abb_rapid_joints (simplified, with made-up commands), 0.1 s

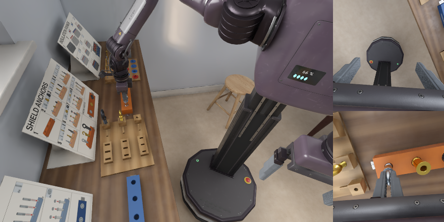R joints 68 118 -125 88 -35 12 -56, 61 -650 92, 0 0 -100, -87 -49 0, 7. L joints 153 -1 -131 115 -27 43 -153, 375 -19 385, 0 0 -100, 0 -100 0, 110. Torso joints 822. Base. Camera 593 -226 730, -63 -22 -75, -39 92 5
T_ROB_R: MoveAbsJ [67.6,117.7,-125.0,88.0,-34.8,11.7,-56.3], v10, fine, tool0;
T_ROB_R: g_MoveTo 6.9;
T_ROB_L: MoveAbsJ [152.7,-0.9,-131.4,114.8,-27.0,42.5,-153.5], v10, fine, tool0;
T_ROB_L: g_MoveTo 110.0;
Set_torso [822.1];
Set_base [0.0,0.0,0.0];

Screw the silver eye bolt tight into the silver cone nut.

T_ROB_R: MoveAbsJ [68.2,117.7,-125.4,87.9,-35.1,11.5,-54.3], v30, fine, tool0;
T_ROB_R: g_MoveTo 0.0;
